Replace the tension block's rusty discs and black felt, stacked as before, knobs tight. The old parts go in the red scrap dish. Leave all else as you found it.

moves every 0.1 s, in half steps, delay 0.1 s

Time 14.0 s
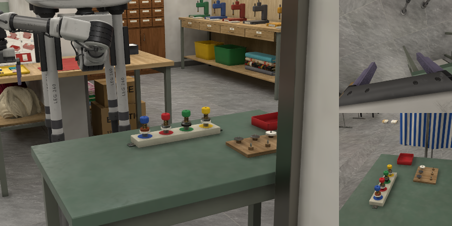C515 R349582659500600500594500534110e438539657

hold
B503502501
B509508504
B518516509
B527523513
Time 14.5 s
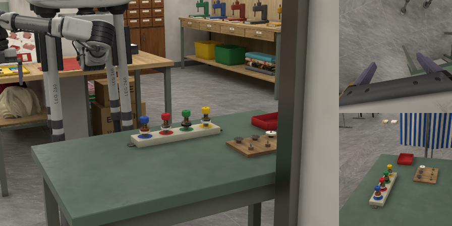C515 R352582657501600500594499535110e440539656

B535530516
B540535519
B544539521
B546540522
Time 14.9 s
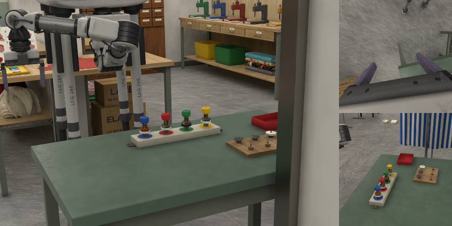C515 R377582646500600500592500540110e463539650

B546540522
B544539521
B540536519
B535531517
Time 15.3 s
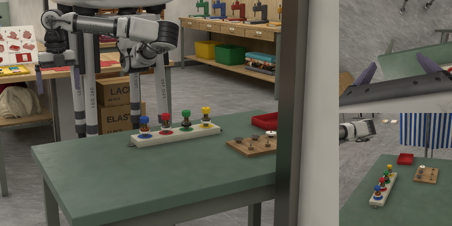C515 R410582633500600501589500546110e495539642

B528524514
B521517510
B512510505
hold
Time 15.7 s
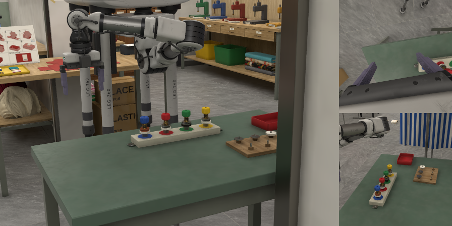C515 R429582627500600501587500549110e516539639

hold
hold
hold
hold
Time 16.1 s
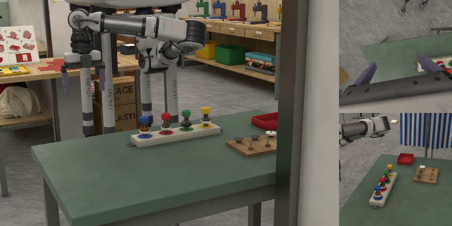C515 R429582627500600501587500549110e517539639

hold
hold
R503500500500508500460
R509500497500516500460
R521500493500526500460
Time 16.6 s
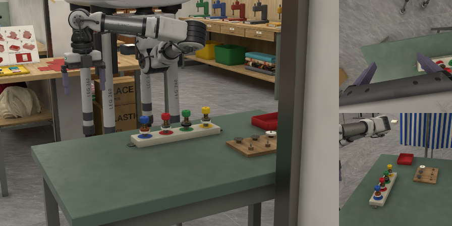C515 R429582627500600501588500547110e518539638

R536500488500532500500
R553500483500534500500
R564500480500536500460
R571500479499536499460e557502534
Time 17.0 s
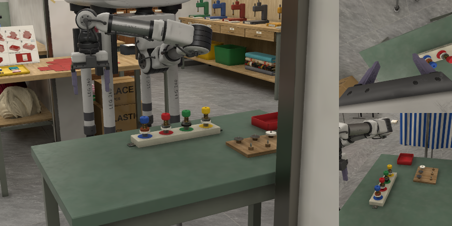C515 R436582624500600500596500527083e523543640

R574500476499536499469e557494539
R574502476500536500500e554498539
R574508476500536500500e553494544
R576522475500536497500e552508539
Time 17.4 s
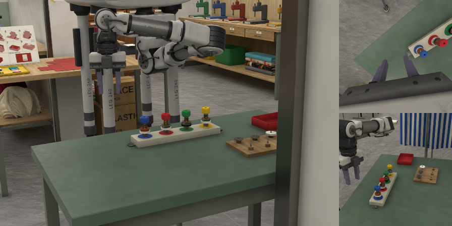C515 R452582620500600500600500501039e536545647

R575534478500536497500e550512541
R573546477500536500500e549516542
R570550477500536500500e544524538
R558550480500536500500
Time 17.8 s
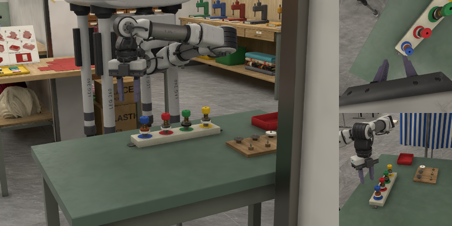C515 R468589615500600500597500474039e546546656

R544544485499536499500
R526530492499530499500
R510514496500520500500
R503506497500510500500
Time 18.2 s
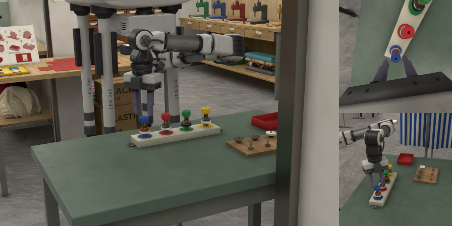C515 R477598611500600500587500451039e552554661

hold
hold
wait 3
R501500501
hold
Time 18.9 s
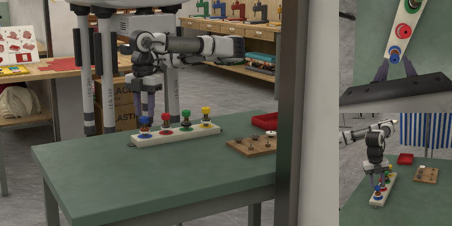C515 R478599611500600500585500447039e552554661

R500500500
hold
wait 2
R497512500500504500500
R496524501500508500500
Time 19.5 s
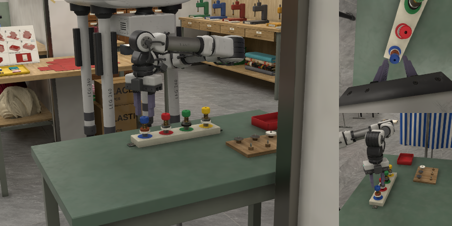C515 R478599611500600500585500447039e553554661

R496530501500508500500
R499526501500506500500
R500516500500504500500
hold
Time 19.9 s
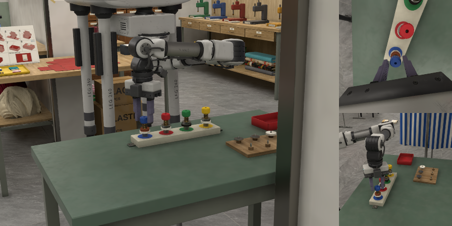C515 R477604611500600500582500443039e553557660

hold
R500498500500500500477
hold
R500500500
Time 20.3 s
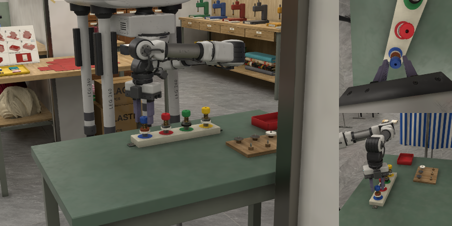C515 R477605611500600500582500442038e553558660

hold
hold
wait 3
R500500500500454500500
R500500500500406500500
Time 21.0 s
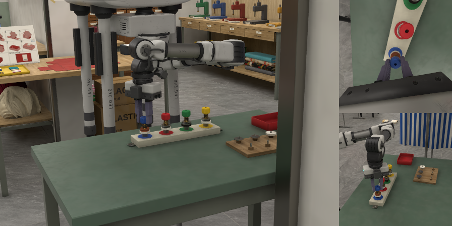C515 R477605611500600500582500442026e553558660

R500500500500386500500
R500500500500386500500
R500500500499386501500
R500500500499386501500
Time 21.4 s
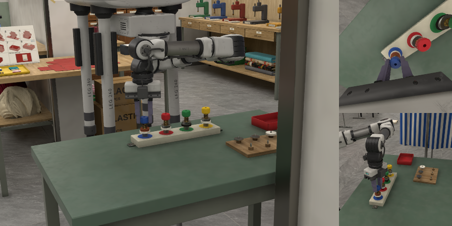C515 R477605611500600500599500513026e552553661

R500500500499386501500
R500500500499386501500
R497500500499384501500
R497500500499384501500
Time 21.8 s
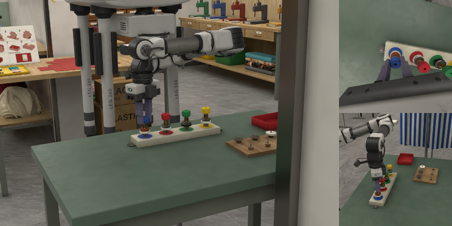C515 R477605611501600501557499582026e552546663

R499500499499386501500
R499500499499386501500e503500503
R499500499499386501500
R499500499497386500500e504510499
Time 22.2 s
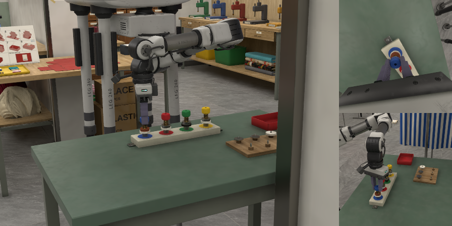C515 R477605612500600501477499597026e551541664

R499500499497386500500
R499500499497386500500e500496503
R499500499497386500500e503508500
R499500499497386500500
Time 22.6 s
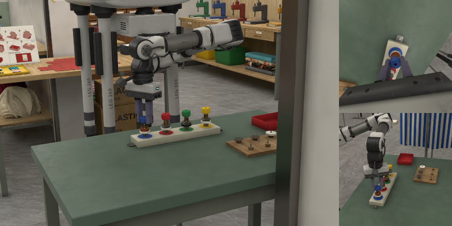C515 R477605612500600501412499548026e551541664

R499500499497384500500e499496501
R499500499497384500500e500502500
R499500499499386499500e500498500
R499500499500386500500e500504497
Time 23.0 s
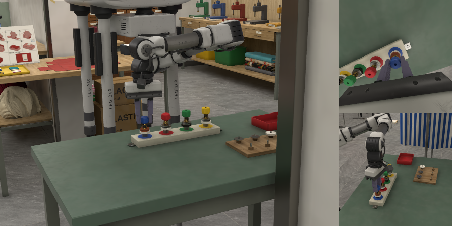C515 R477605612500600501406500467026e551542664

R499500499500386500500e500498500
R499500499500394500510e499494501
R499500499500432500500
R500500500500474500500e500502500
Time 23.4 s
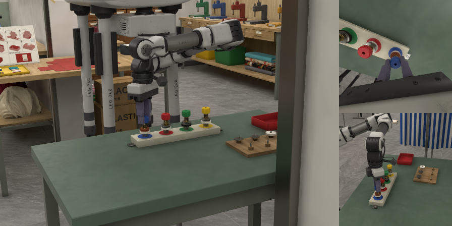C515 R477605612500600500459500409026e551541664

hold
hold
hold
R500500500499508499500
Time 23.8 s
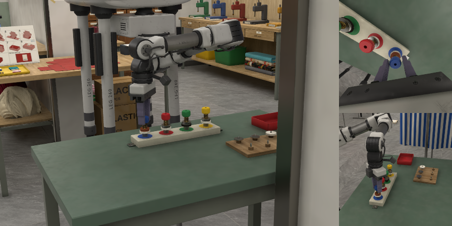C515 R477605611500600500470500404036e551542664

R500500500499546499500
R500500500500588500500
R500500500500610500500
R500500500500614500500
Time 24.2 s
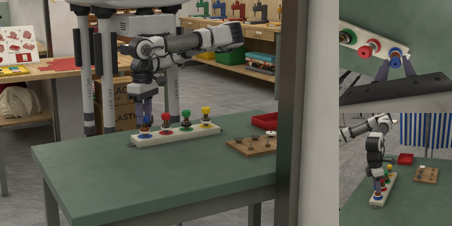C515 R477605612500600500441500419036e551544664

R500502500501614499500e506540489
R499500499500614500500
R500500500500614500500
R500500500499614499500
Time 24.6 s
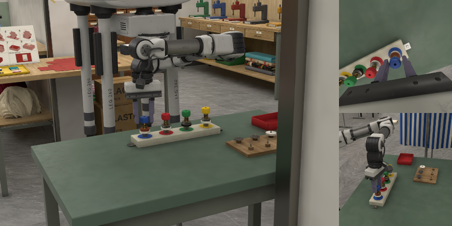C515 R477605611500600500401500489036e552552662

R500500500500614500500
R500500500501616499500
R500500500501616499500
R500500500500614500500
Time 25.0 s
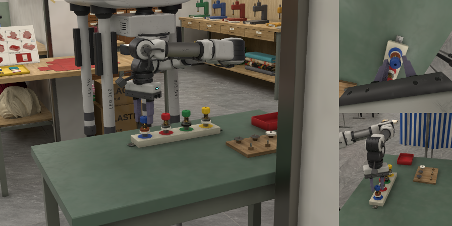C515 R477605611500600500426500567036e553557660

R500500500500614500500e503510500
R500500500500614500500e501496501
R500500500500614500500
R500502500500614500500
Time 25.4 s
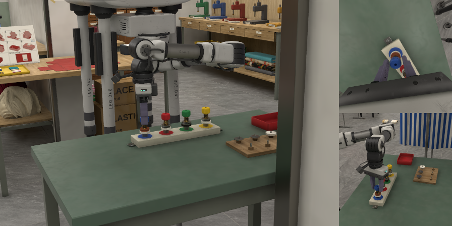C515 R477605611500600500500500600036e553559660

R500502500499614499500e499494501
R500500500499614499500e498480504
R500498500501614499500
R500500500501614499500
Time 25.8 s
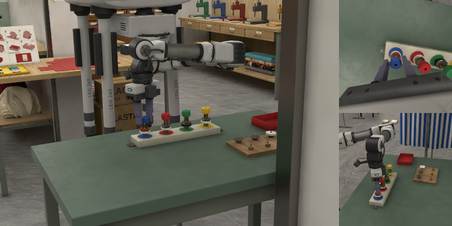C515 R477605611500600500574500567036e553558660

R500502500500616500500e500500500
R500500500500616500500e501486504
R500498500500614500500
R500500500500606500500
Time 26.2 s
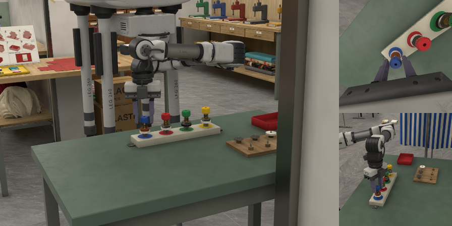C515 R477605611500600500599500489036e553558660

R501500499500568500500
R500500500
R500500500499504499500
R500500500500500500480
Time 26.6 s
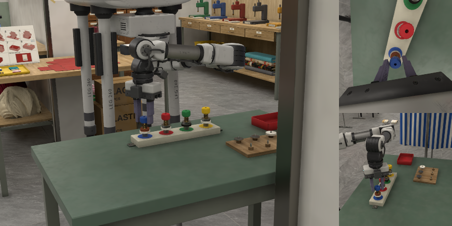C515 R477605611500600500582500442036e553561660

R500500500
hold
hold
hold
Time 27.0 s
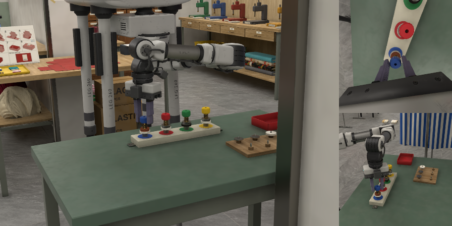C515 R477605611500600500582500442027e553561660

hold
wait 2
R500500500500454500500
R500500500500406500500
R500500500500386500500
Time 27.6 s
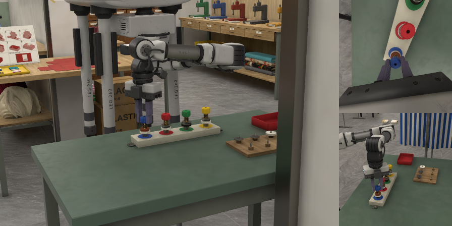C515 R477605611500600500588500453026e553560660

R500500500500386500500
R500500500500386500500
R500500500500386500500
R499500501500386500500
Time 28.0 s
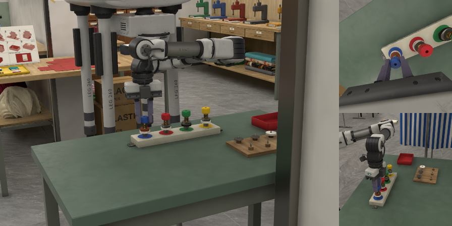C515 R477605611500600500594500533026e553554661

R499500501499386501500
R499500501499386501500
R499500501499386501500
R497500500499386501500
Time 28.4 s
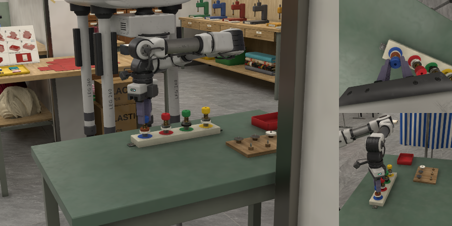C515 R477605611500600500539499592026e552548662

R499500499499386501500
R499500499499386501500e496476507
R499500499499384501500e501500501
R499500499499384501500
